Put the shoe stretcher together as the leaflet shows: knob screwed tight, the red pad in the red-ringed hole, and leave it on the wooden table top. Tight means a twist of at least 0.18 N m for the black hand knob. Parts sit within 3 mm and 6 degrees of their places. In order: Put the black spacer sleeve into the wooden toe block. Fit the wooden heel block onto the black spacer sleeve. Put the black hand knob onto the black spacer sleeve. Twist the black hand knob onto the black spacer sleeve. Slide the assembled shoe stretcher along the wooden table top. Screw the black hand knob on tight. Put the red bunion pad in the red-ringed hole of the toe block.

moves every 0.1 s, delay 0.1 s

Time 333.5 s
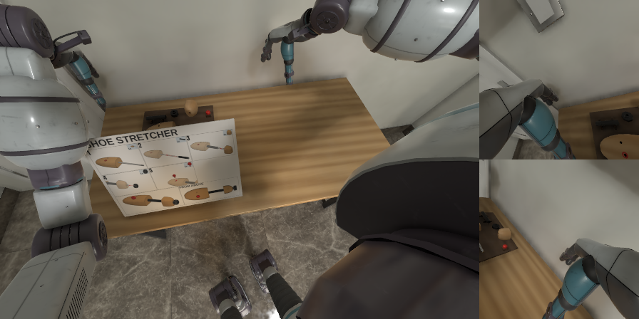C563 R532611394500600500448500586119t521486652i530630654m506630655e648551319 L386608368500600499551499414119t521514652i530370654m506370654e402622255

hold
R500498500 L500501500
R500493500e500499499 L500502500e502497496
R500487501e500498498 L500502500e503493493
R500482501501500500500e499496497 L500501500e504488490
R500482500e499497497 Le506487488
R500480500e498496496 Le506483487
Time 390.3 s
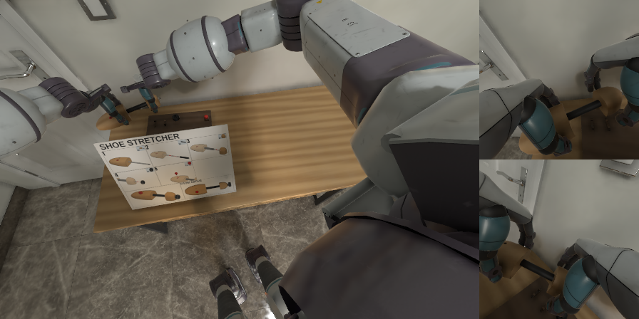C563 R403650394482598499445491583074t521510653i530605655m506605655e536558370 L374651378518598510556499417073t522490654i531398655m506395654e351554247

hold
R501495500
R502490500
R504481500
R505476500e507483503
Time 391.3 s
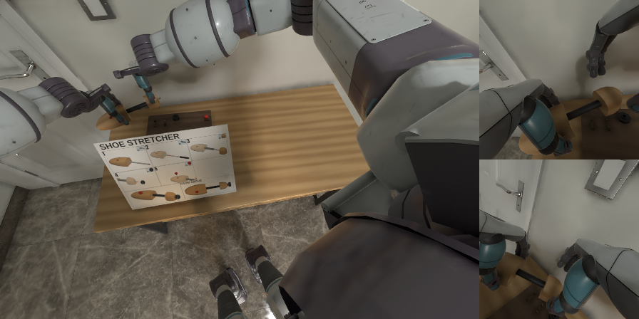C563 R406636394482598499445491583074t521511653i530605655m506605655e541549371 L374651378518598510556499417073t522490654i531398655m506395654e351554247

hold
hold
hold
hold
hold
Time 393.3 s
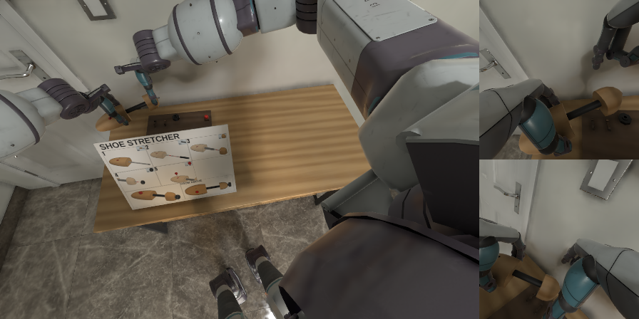C563 R408636395480598497446491584075t522492653i521622654m508554593e544550371 L374651376518598512559499419073t522490654i531398655m506395654e350555244

R522525511491505515500t500510500i500490500e536530496 L501490481505488496500e492503478
R521528510490506516500t500510500i500490500e535533493 L502490482504489496500
R520529509489506517500t500510500i500489500e534537490 L501492483503490496500
R519531508489506517500t500511500i500489500e532540488 L501494484503490496500
R518531508490507517500t500510500i500489500e530542485 L501494484503490497500
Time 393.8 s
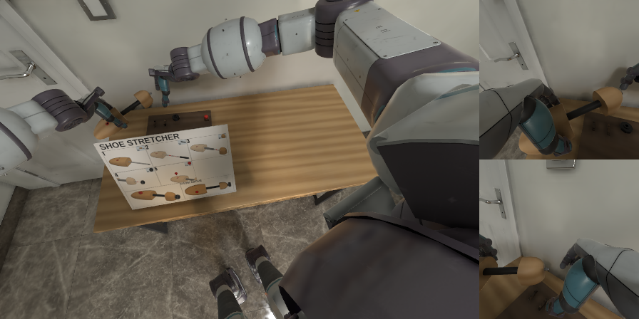C563 R416648399457589485456494589049t522510653i521604654m508554593e560565369 L375646367521595524573501432073t521490654i531398655m506395654e346557234

R517531507490507517500t500510500i500495500e526544483 L502493485503491497500
R516532507491506515500t500509500i500495500 L501493487503492497500
R514534505493504512500t500499500i500498500 L501496489502494498500
R508535503496503508500t500505499i501489499m500500498 L500497494501496499500
R503533502t500501500i500498500m501500500 L500497498
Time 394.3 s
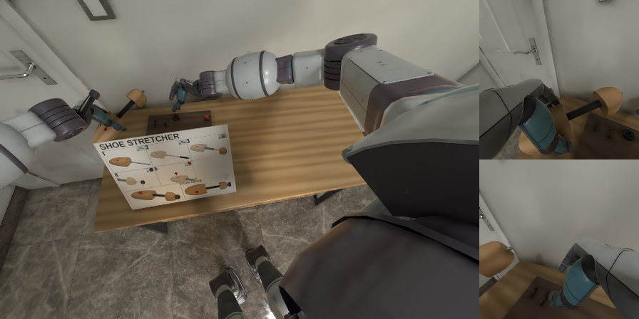C563 R423663402434572477465499594030t522523653i522593655m508554593e571584361 L376644361521592532583501444073t521490654i531398655m506395654e344559227

R500527500t500502500i500499500m500500501
R500518500t500510499i501492499m500500498
R500509500t500501500i500501500m499500500
hold
Rm500500502
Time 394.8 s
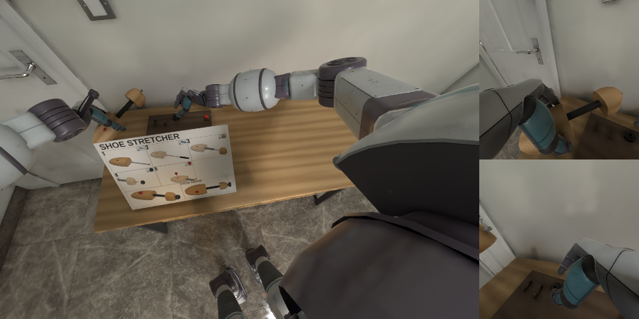C563 R424674403432569476467499594020t522529653i523585654m508554591e570594357 L376643360521592532584500445073t521490654i531398655m506395654e344559226

L500499499
hold
R500500500
R499502499
R497505499
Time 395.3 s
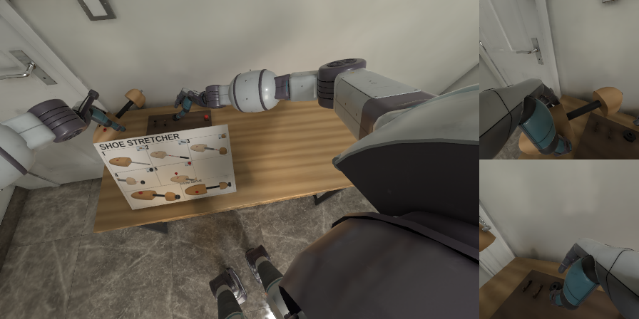C563 R424675403432569477467499594026t521525653i522591654m508554593e570595356 L376644360521592532584500445073t521490654i531398655m506395654e344559226

R495509498
R494512498
R494514497500500501500
R494514497e491511495
R495512498
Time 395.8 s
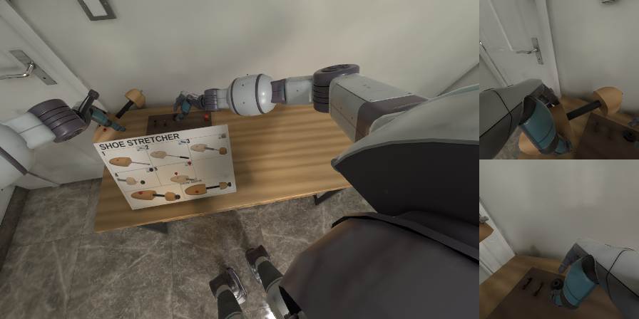C563 R421679402431569476467499594027t521525653i522591654m508554593e567599355 L376644360521592532584500445073t521490654i531398655m506395654e344559226

R496507499t500503500i500499500
R498507499t500506500i500496500
R500505499t500506500i501493500
Rt500505500i500496500
Rt500504500i500496500
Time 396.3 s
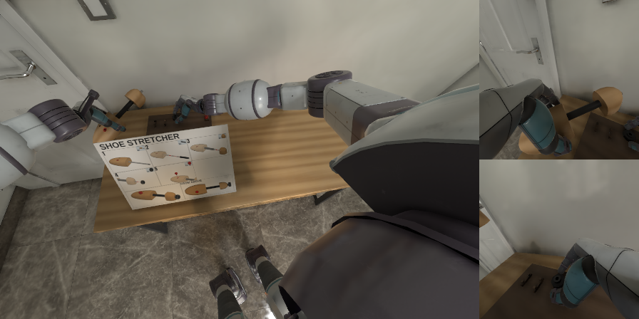C563 R419684401431568476467499594020t522530653i522587654m509554593e565602353 L376644360521592532584500445073t521490654i531398655m506395654e344559226

Rt499504500i500496500
Rt499505500
Rt499505500i500501500
Rt500509498i501493499m500500498
Rt500517495i502484496m500499496
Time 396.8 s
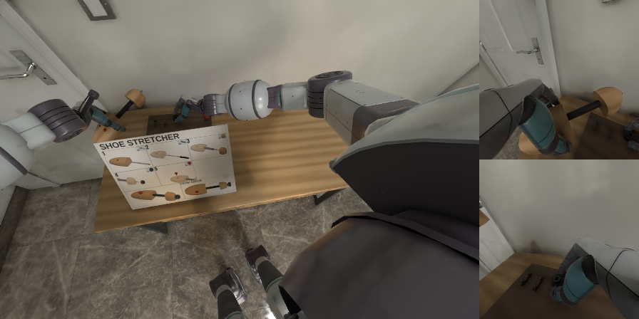C563 R420684401431568476467499594016t522532654i523584655m509554593e565602354 L376644360521592532584500445073t521490654i531398655m506395654e344559226

Rt501523493i504477493
Rt500516495i502484495m500500496
Rt500512497i502488497m500500496
Rt500511497i501490497m500500496
Rt500509498i501491498m500500496
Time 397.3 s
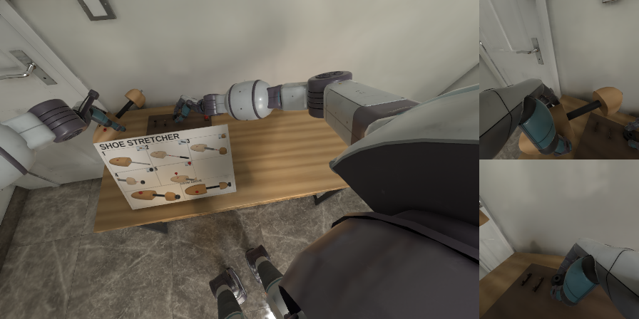C563 R420684401431568477467499594013t523534653i523582654m509554587e565602353 L376644360521592532584500445073t521490654i531398655m506395654e344559226

Rm500500496
R500499500m500500496
R500494500m500500496
R500487500
R500475501501500499500m500501498 L502498500
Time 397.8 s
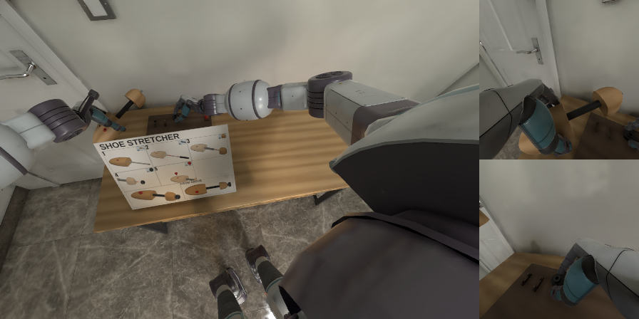C563 R420684401431568477467499594013t522534653i523583654m509554581e565602353 L376644360521592532584500445073t521490654i531398655m506395654e344559226

R502467501504500497500 L504497501
R506459502509499493500t501510498i502489498m500502499e513471514 L510494503
R511458503514498488500t501513497i502487497e513466515 L516491504
R513457506520498483500t501515496i502485496e510463516 L522488506
R516458506524498480500t501518495i502483495e507463514 L526486508501500500500
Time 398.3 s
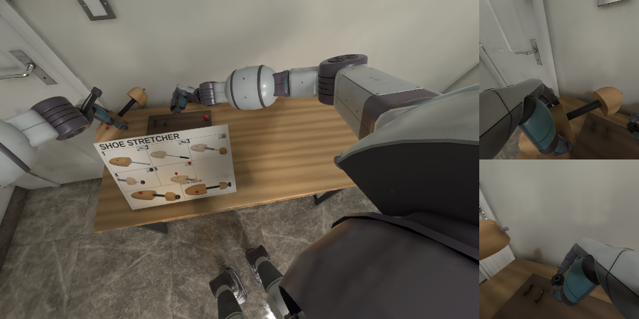C563 R422667403438577485466491594014t522534653i523582655m509556579e571591358 L380642361521592532584500445073t521490654i531398655m506395654e345559228

R517459506526497479500t502520494i503481494e505464513 L528487508
R517458507526497478500t502522493i503478493e502466512 L528485508
R517460506526497478500t503522494e499468511 L528486508
R517461506526498478500e497471510 L529486508
R517461507527498478500e496472508 L528485509500500499500t504460494i499526496
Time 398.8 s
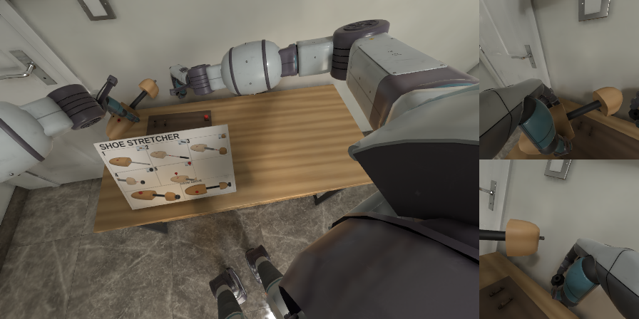C563 R432647408468592522455465582014t522535653i523582654m509556578e573574364 L393635365521592533584501445073t521490654i531398655m506395654e347558236

R517462507527498477500e495475507 L528486508
R517462507527498477500e495476506 L528486508
R518464507526498478500e495478506 L528486508
R518464507526498478500e496478505 L527485508
R517466507525498479500e497480504 L526486508
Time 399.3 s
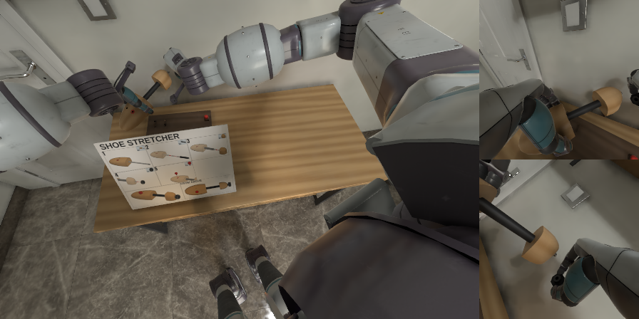C563 R443627413498578563436451559014t522535653i523582654m509556578e572562368 L407629370521592533584500445073t522490654i530398655m506395654e351557247

R512471503522498482500e495485503 L523488507
R506481497517499486500e493491503 L517492505
R498491490510500491500e489497503 L510495502
R492497486505500496500t502519495i503481495e487501502 L504496501
R491500487t502513497i502487497
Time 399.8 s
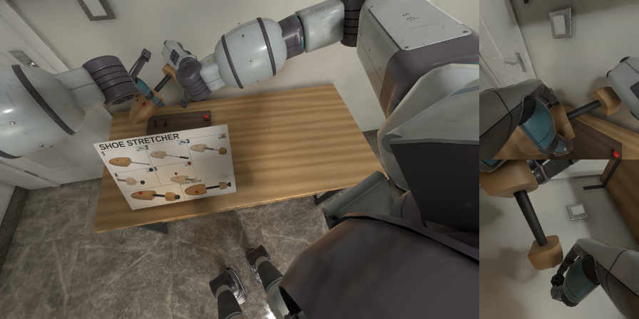C563 R448614414514551585421454541014t522535653i523582654m509556578e570555369 L417624373521592533584500446073t522490654i530398655m506395654e354556254

R493502491t501509498i501491498
R497501495
Rt501509498
Ri501491498
R500500500
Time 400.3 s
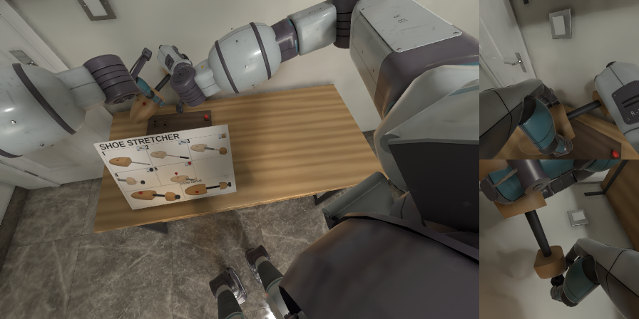C563 R446614410514550585421454540015t522534653i523582655m509556578e566557369 L418624373521592533584500445073t522490654i530398655m506395654e355556254

Lt502460493
hold
R499499498
R498498497
R497498496
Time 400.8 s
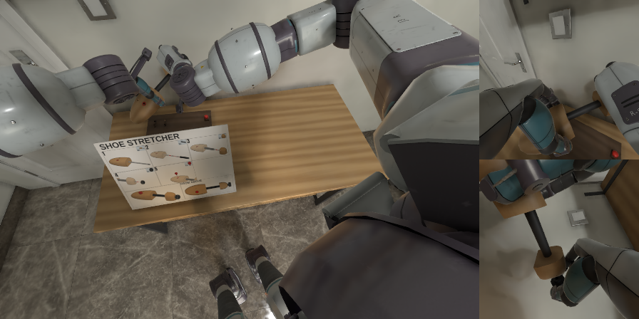C563 R445614410514550585421454540015t523534653i523582655m509556578e566557369 L418624373521592533584500445073t521490654i530398655m506395654e355556254

R497499495
R497500495
R497500495
R497500495
R497501494
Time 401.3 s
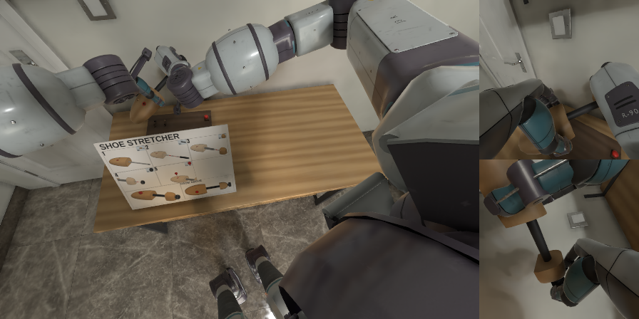C563 R444613408514550585421454540015t523534653i523582655m509556578e565557370 L418624373521592533584500445073t521490654i530398655m506395654e355556254

R497501495
R497501495
R498500496500499500500t502512497i502488497
Rt503514496i502486496
R501499500500500500500t504518495i503483495 L500499500
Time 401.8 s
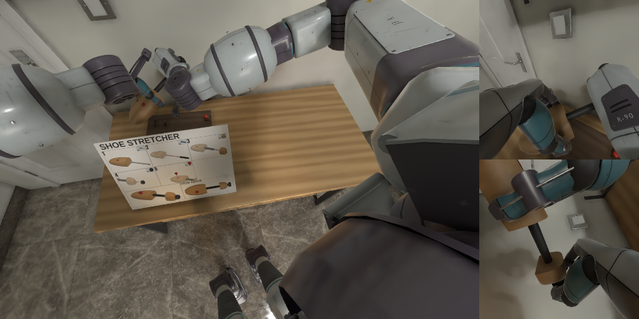C563 R443614406514550586421454540015t521534653i523582655m509556578e564558370 L417624373521592533584500446073t520490653i530398655m505395654e355556254

hold
R500500500t503519495i502482495
Ri502482495
hold
Lt505460494i499525496
Rt502513497i502488497m500500499
R501499501t501510498i501490498
R502499502
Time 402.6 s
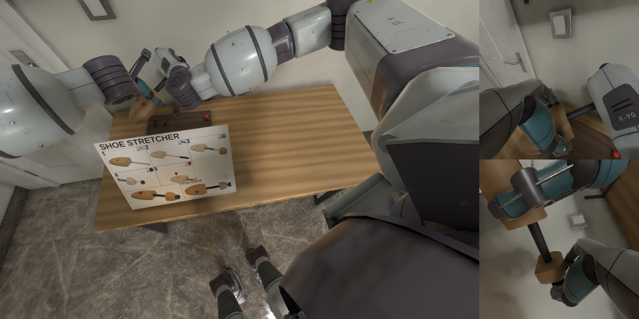C563 R443614407514550586421454540014t522534653i523582654m509556578e564558370 L417624373521592533584500445073t520490654i530398655m506395654e355556254

R504498505
R504498506
R504498505
R502499503
hold
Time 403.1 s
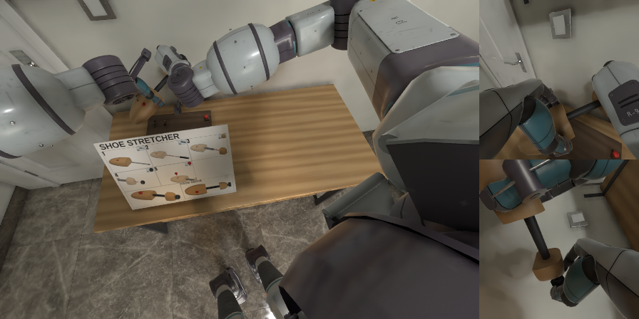C563 R445613409514550585421454540015t522534653i523582655m509556578e566557369 L417624373521592533584500445073t522490654i530398655m505395654e355556254

hold
R501500500
hold
hold
hold
R499500499
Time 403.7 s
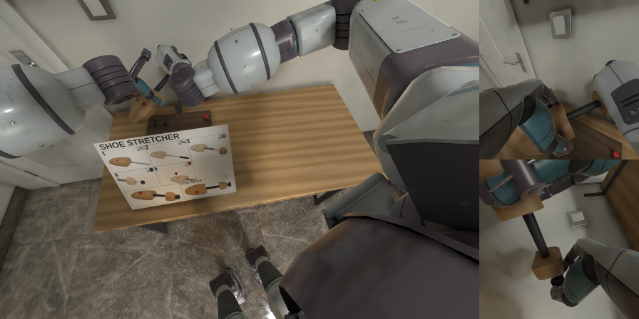C563 R445613409514550586421454540015t522534653i523582655m509556578e566557369 L417624373521592533584500445073t522490654i530398655m505395654e355556254

R498501498
R497501497500499500500
R497502496
R497501496
R497501496
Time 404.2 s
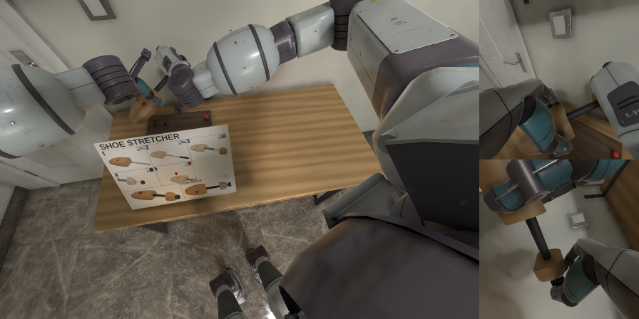C563 R444614408514550586421454540015t522534653i523582655m509556578e566558369 L417624373521592533584500445073t522490654i529398655m505395654e355556254

R497500496
R497501495
R497500495
R497500495t502511498i501489497m500500501 L501498500
Rt503514497i502486496
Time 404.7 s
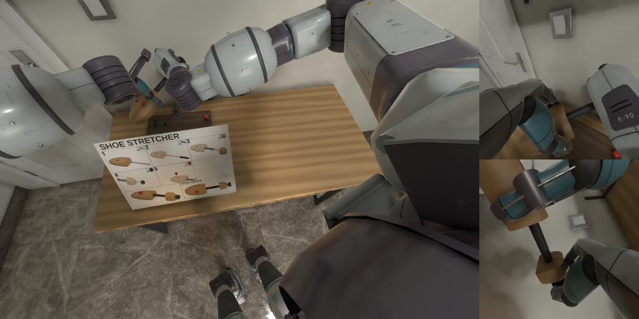C563 R443614406514550586421454540015t521534653i523582655m509556578e564559369 L417624373521592533584500445073t521490654i529398655m505395654e355556254

Rt504517496i502484496
R500499500t505520495i503482495 L500499500
hold
Rt504519495
R500500499
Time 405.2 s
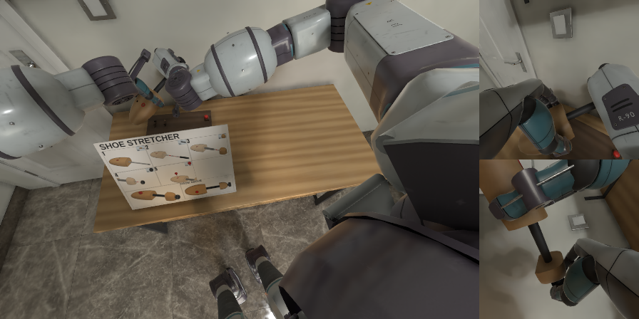C563 R442614407514550586421454540014t523534653i523582655m509556578e564559369 L417624373521592533584500445073t521490654i529398655m505395654e354556254

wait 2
Rt503521494i503480494
Rt503523493i503478493
R501499500
R502499502
R504498505t502521494i503480494
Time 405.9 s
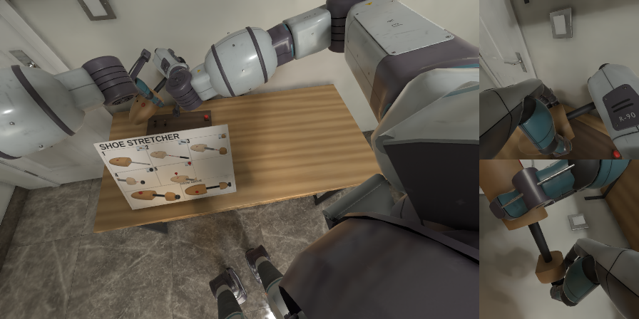C563 R443614407514550586421454540014t523534653i523582655m509556578e564559369 L417624373521592533584500445073t521490654i529398655m506396654e354556254

R504498506t501514497i502487497
R504498505t501510498i501490498
R502499503
R501499502i501490497
hold
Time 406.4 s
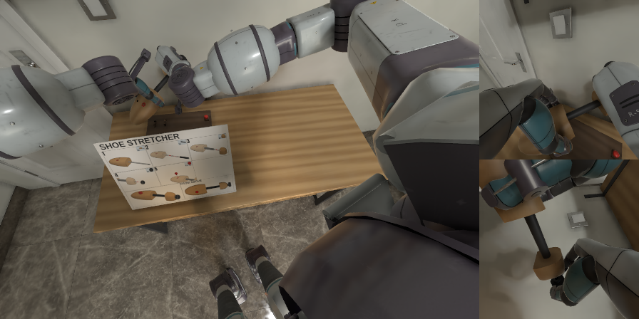C563 R444614409514550586421454540015t524534653i523582655m509556578e566559369 L417624373521592533584500445073t522490654i529398655m506396654e354556254

hold
hold
R500500499 Lt502460493m500515498
R499500498501500499500
R497500496502500498500
R496501495
